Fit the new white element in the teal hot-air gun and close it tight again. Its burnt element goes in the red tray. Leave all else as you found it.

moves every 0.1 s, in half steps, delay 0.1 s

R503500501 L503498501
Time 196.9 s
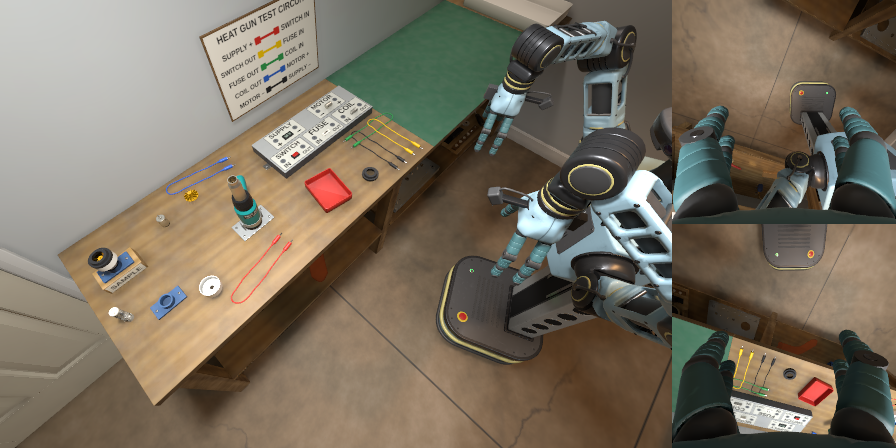C561 R599648403500600500463500407111t519434631i519566631m481566631r481434631e664615437 L580630313500600500537500593112t519566631i519434631m481434631r481566631e631613270

R503496501 L503496501
R503488501e498488501 L503488501e498488501
R503474501e500476500 L504474501e500476500
R504460499e500460500 L504458501e500460500
R504446499e499450498 L504444501e499448503
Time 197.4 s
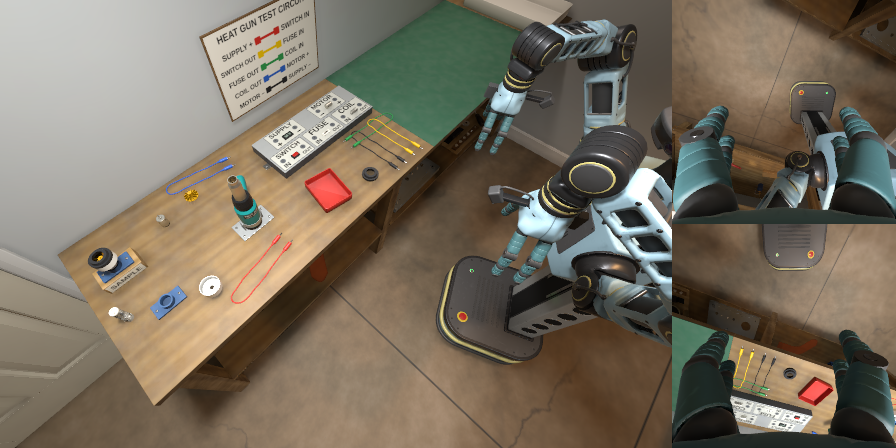C561 R599647403500600500463500407111t519434631i519566631m481566631r481434631e664614437 L580629313500600500537500593112t519566631i519434631m481434631r481566631e631611270

R504432499e497444497 L503432501e498440507
R503430501e497440497 L503430501e498438507
R503434501e497440499 L503434501e498438505
R503438501e497440499 L503438501e498440501
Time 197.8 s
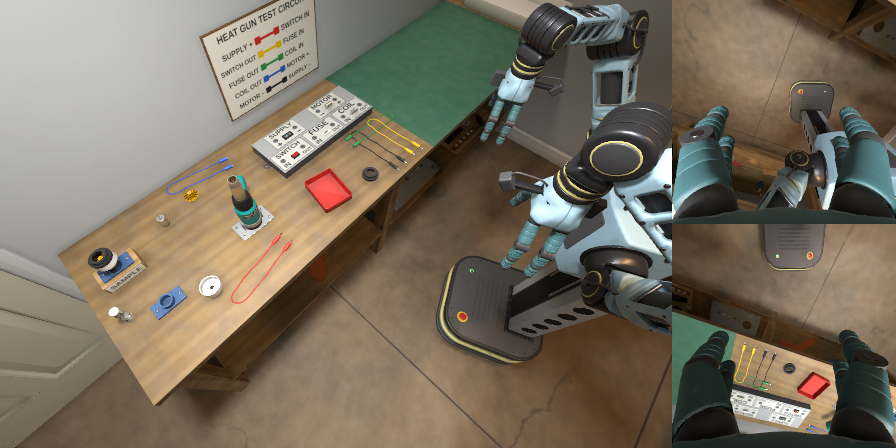C561 R599638403500600500463500407111t519434631i519566631m481566631r481434631e664606436 L580619313500600500537500593112t519566631i519434631m481434631r481566631e631603270

R503440501e498440501 L502440499e498440501
R503440501e498440501 L502440499e498440501
R503440501e498440501 L502440499e498440501
R503438501e500440500 L503438501e498440501
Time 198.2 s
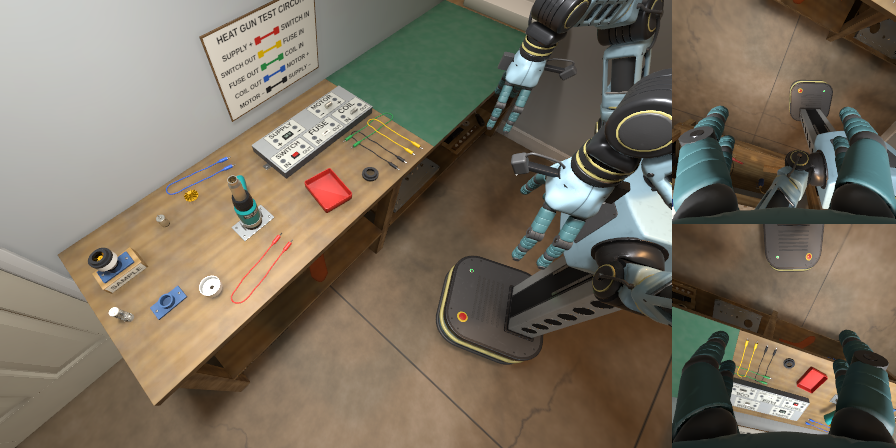C561 R599628403500600500463500407111t519434631i519566631m481566631r481434631e664596436 L580610313500600500537500593112t519566631i519434631m481434631r481566631e631594271

R503438501e500440500 L504438501e498440501
R503436501e499440498 L504436501e499438503
R504440501e498440501 L504438501e500440500
R504440499e498440501 L503440501e499440503
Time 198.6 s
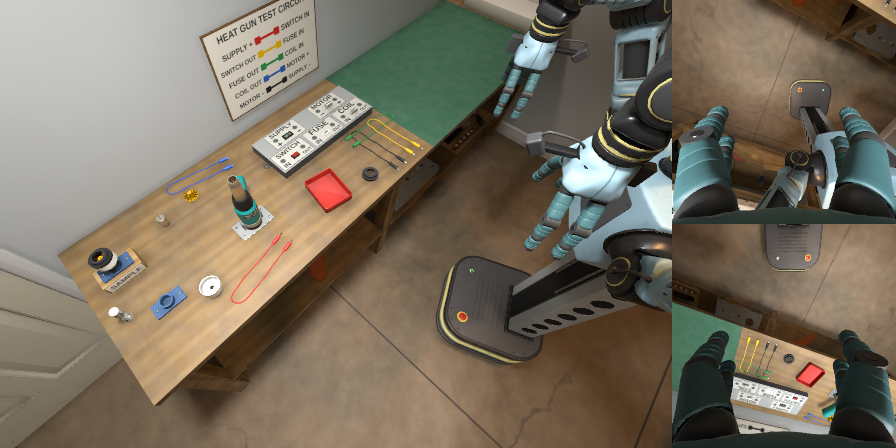C561 R599619403500600500463500407111t519434631i519566631m481566631r481434631e664587436 L580600313500600500537500593112t519566631i519434631m481434631r481566631e631584271

R504442499e498442501 L503442501e498440501
R503440501e497442499 L503440501e498440501
R503440501e500442500 L503440501e498440501
R503446501e501442502 L504446501e499442498
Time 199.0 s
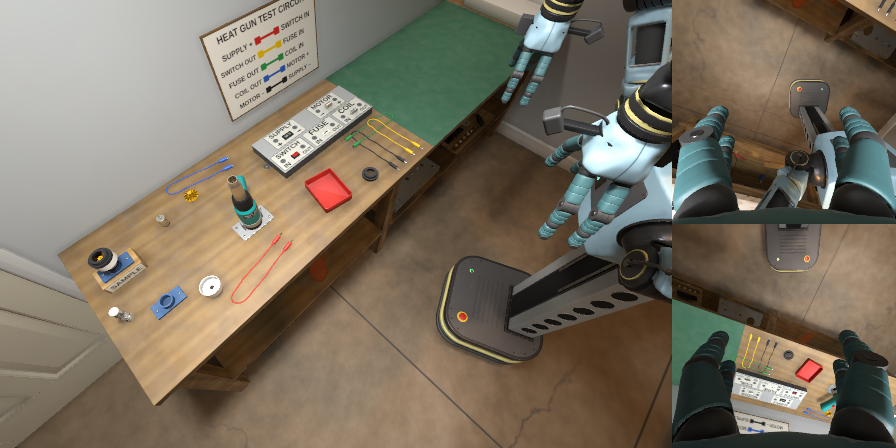C561 R599610403500600500463500407111t519434631i519566631m481566631r481434631e664578436 L580591313500600500537500593112t519566631i519434631m481434631r481566631e631575271

R503456501e501446504 L504456501e500448494
R503470501e501462504 L504470501e500462494
hold
hold
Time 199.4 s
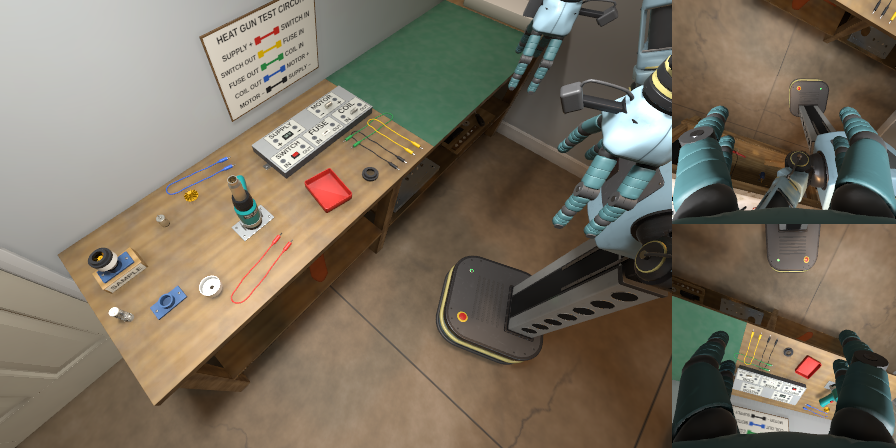C561 R599602403500600500463500407111t519434631i519566631m481566631r481434631e664569436 L580584313500600500537500593112t519566631i519434631m481434631r481566631e631567270

hold
hold
hold
hold
B502503499
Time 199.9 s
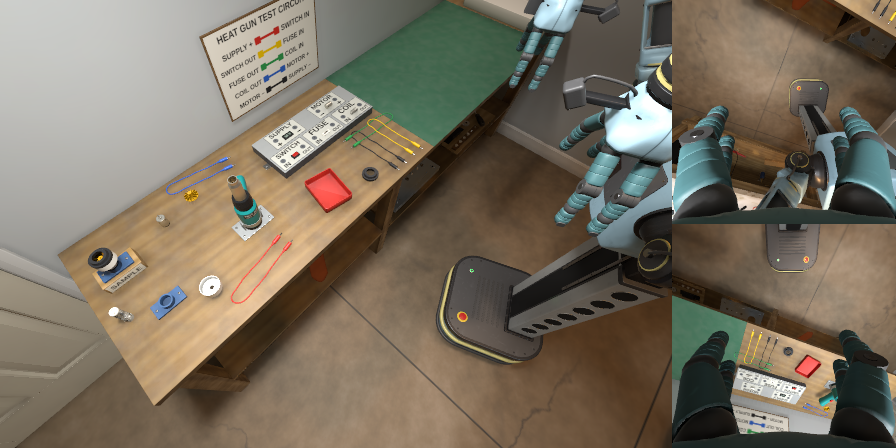C561 R599602403500600500463500407111t519434631i519566631m481566631r481434631e664568437 L580583313500600500537500593112t519566631i519434631m481434631r481566631e631566270

B506507497
R502500499 B511513494
B515519492
L494502496 B519525489
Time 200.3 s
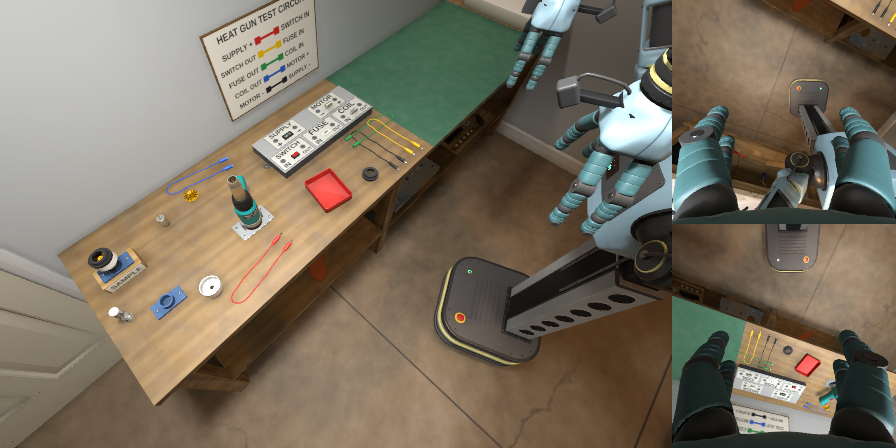C561 R596602402500600500462500407111t519434631i519566631m481566631r481434631e662568435 L577583312500600500538500593112t519566631i519434631m481434631r481566631e627566269

B524530487
B528535485
B532539483
B535543481
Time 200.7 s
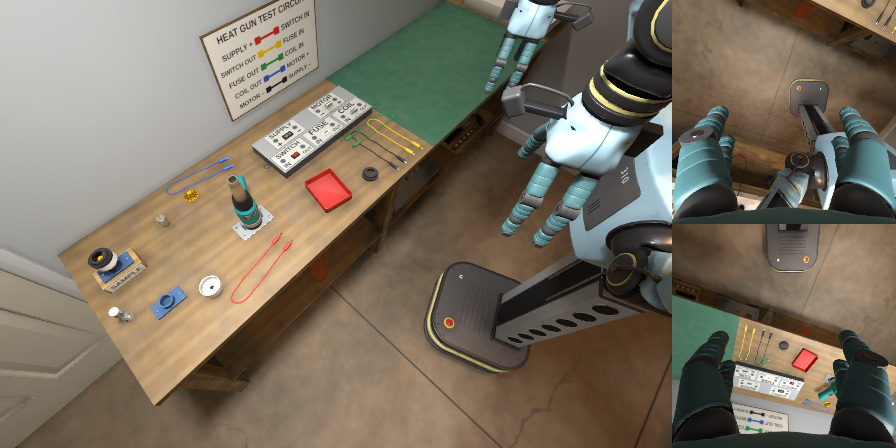C561 R584602397500600500459500409111t519434631i519566631m481566631r481434631e652568429 L560583308500600500541500591112t519566631i519434631m481434631r481566631e611566263

B538547480
B540550479
B543553477
B545555476
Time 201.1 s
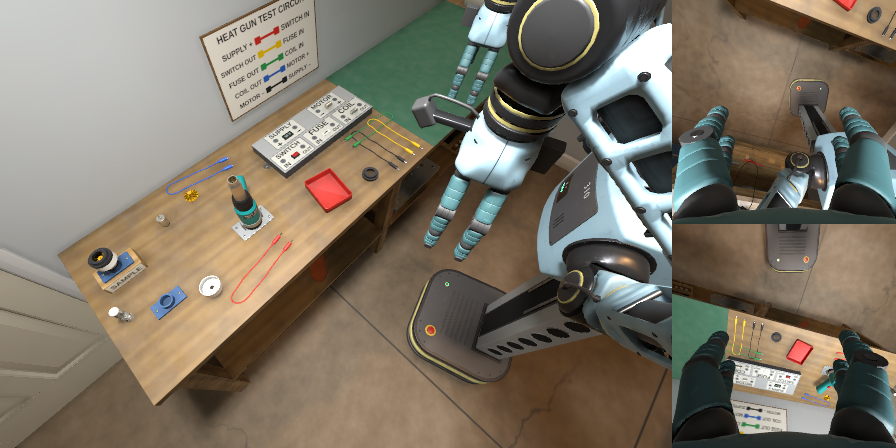C561 R565602391500600500453500412111t519434631i519566631m481566631r481434631e635568419 L536583303500600500547500588112t519566631i519434631m481434631r481566631e586566256

B547557475
B548558474
B549559474
B549560474
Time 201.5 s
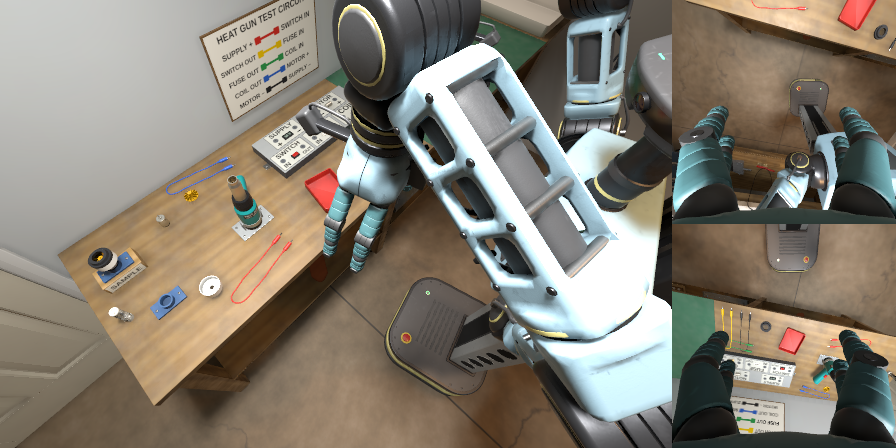C561 R541602385500600500447500415111t519434631i519566631m481566631r481434631e614568408 L506583300500600500553500585112t519566631i519434631m481434631r481566631e553566249

B549560474
B548559474
B547557475
B545555476
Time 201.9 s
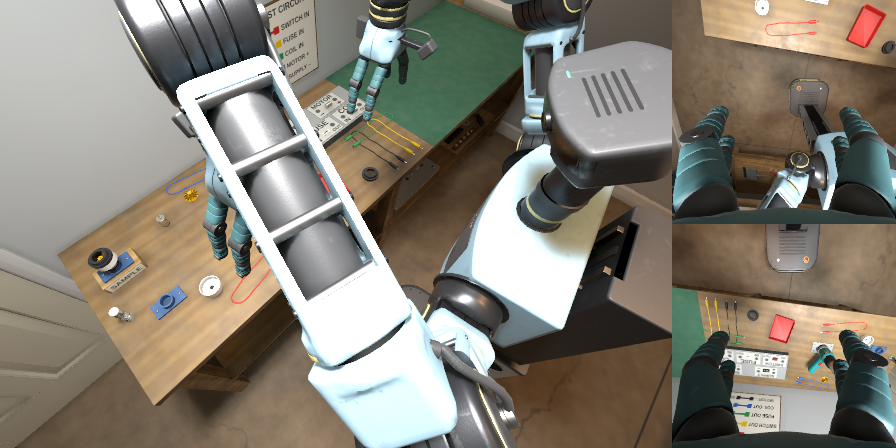C561 R516602381500600500441500419111t519434631i519566631m481566631r481434631e591568398 L475583298500600500559500581112t519566631i519434631m481434631r481566631e518566244

B543553477
B541550478
B538547480
B535543481
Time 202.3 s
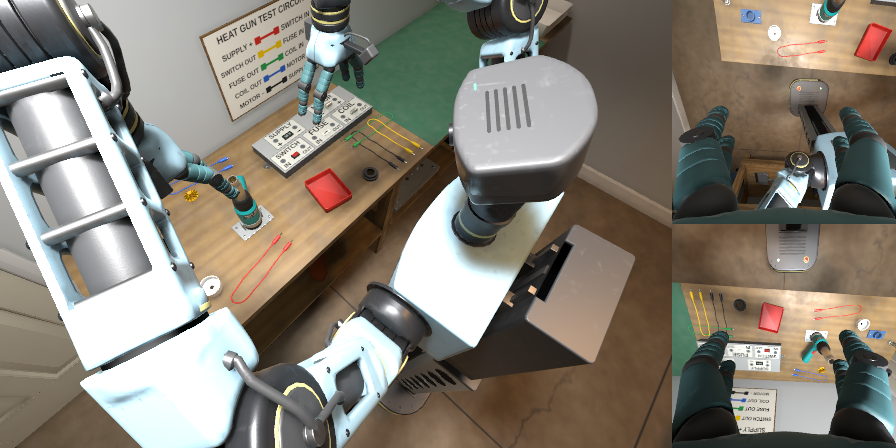C561 R494602379500600500436500423111t519434631i519566631m481566631r481434631e570568391 L448583299500600500564500577112t519566631i519434631m481434631r481566631e487566242

B531539483
R506498500 B528534485
B524530487
B520525489
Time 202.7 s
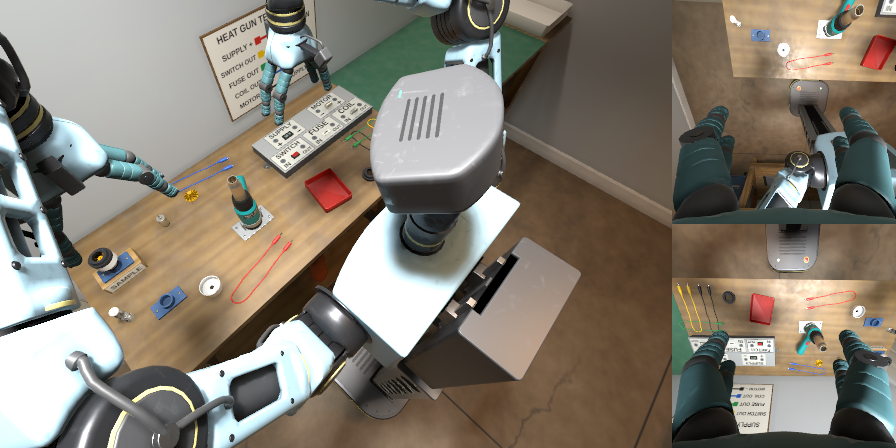C561 R478602378500600500432500427111t519434631i519566631m481566631r481434631e554568387 L428583300500600500568500574112t519566631i519434631m481434631r481566631e463566242

B515519492
B510513495
B506508497
hold
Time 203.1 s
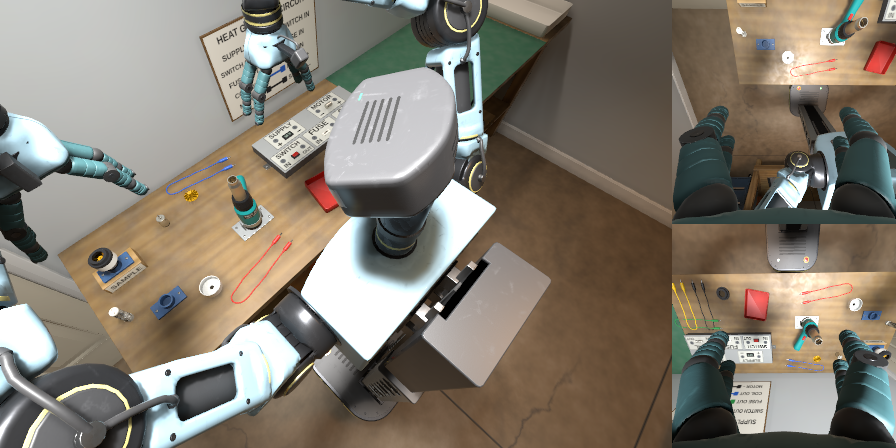C561 R471602378500600500431500428111t519434631i519566631m481566631r481434631e545568385 L419584301500600500569500572112t519566631i519434631m481434631r481566631e451566242

hold
hold
hold
hold
